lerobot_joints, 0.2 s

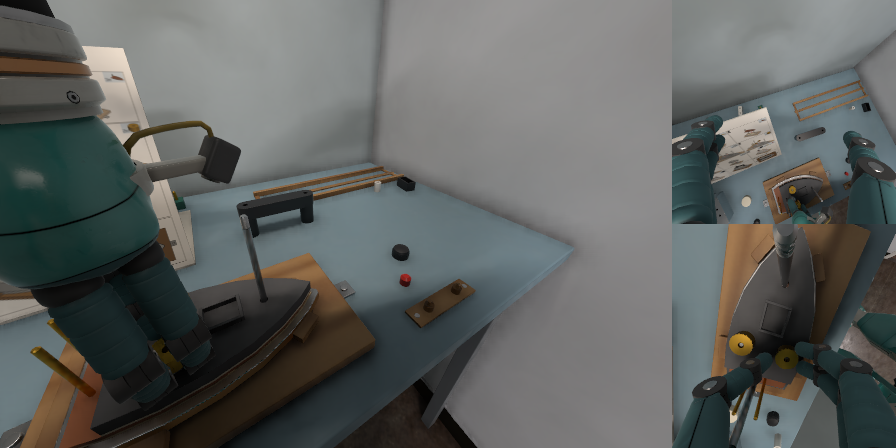R joints 120 17 -102 103 -78 57 62, 306 99 68, 0 1 -100, -74 -67 -1, 25, tips 0 -21 146, 12 20 147, -12 20 146. L joints 116 69 -68 99 -88 89 -32, 539 182 403, 50 -6 -86, -1 -100 6, 126, tips 0 75 145, 12 -74 147, -12 -74 147. Torso joints 472. Base. Head -8 32. Camera 197 -13 225, 84 -12 -53, -14 -99 0
{"right_j1.pos": 120.1, "right_j2.pos": 16.8, "right_j3.pos": -102.2, "right_j4.pos": 103.5, "right_j5.pos": -77.6, "right_j6.pos": 57.0, "right_j7.pos": 62.4, "right_grip.pos": 19, "right_thumb_x.pos": 0.0, "right_thumb_y.pos": -21.4, "right_thumb_z.pos": 145.6, "right_index_x.pos": 11.5, "right_index_y.pos": 20.0, "right_index_z.pos": 146.6, "right_middle_x.pos": -11.5, "right_middle_y.pos": 20.4, "right_middle_z.pos": 146.2, "left_j1.pos": 115.9, "left_j2.pos": 68.9, "left_j3.pos": -67.6, "left_j4.pos": 98.7, "left_j5.pos": -88.0, "left_j6.pos": 88.7, "left_j7.pos": -32.2, "left_grip.pos": 100, "left_thumb_x.pos": 0.0, "left_thumb_y.pos": 75.1, "left_thumb_z.pos": 145.4, "left_index_x.pos": 11.5, "left_index_y.pos": -74.0, "left_index_z.pos": 146.6, "left_middle_x.pos": -11.5, "left_middle_y.pos": -74.1, "left_middle_z.pos": 146.5, "t1.pos": 471.9, "forward.pos": 0.0, "left.pos": 0.0, "turn_left.pos": 0.0, "pan.pos": -8.0, "tilt.pos": 31.9}

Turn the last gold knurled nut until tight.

{"right_j1.pos": 120.1, "right_j2.pos": 16.7, "right_j3.pos": -102.3, "right_j4.pos": 103.4, "right_j5.pos": -77.6, "right_j6.pos": 57.2, "right_j7.pos": 61.6, "right_grip.pos": 20, "right_thumb_x.pos": 0.0, "right_thumb_y.pos": -20.8, "right_thumb_z.pos": 145.6, "right_index_x.pos": 11.5, "right_index_y.pos": 21.1, "right_index_z.pos": 146.6, "right_middle_x.pos": -11.5, "right_middle_y.pos": 20.6, "right_middle_z.pos": 146.2, "left_j1.pos": 115.9, "left_j2.pos": 68.9, "left_j3.pos": -67.6, "left_j4.pos": 98.7, "left_j5.pos": -88.0, "left_j6.pos": 88.7, "left_j7.pos": -32.2, "left_grip.pos": 100, "left_thumb_x.pos": 0.0, "left_thumb_y.pos": 75.1, "left_thumb_z.pos": 145.4, "left_index_x.pos": 11.5, "left_index_y.pos": -74.0, "left_index_z.pos": 146.5, "left_middle_x.pos": -11.5, "left_middle_y.pos": -74.1, "left_middle_z.pos": 146.5, "t1.pos": 471.9, "forward.pos": 0.0, "left.pos": 0.1, "turn_left.pos": 0.0, "pan.pos": -8.1, "tilt.pos": 31.8}
